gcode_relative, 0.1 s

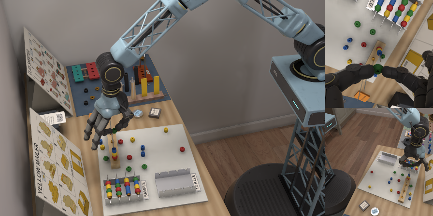R 841 88 187, 3 1 -100, 90 44 3, 13, tips 0 -21 158, 30 95 176, 0 15 160, -30 95 176. Camera 841 1237 1228, -12 -76 -63, -99 16 0

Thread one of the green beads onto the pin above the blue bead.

G91 G1 X0.9 Y0.2 Z-0.1 A0.0 B0.0 C0.0 S0.0
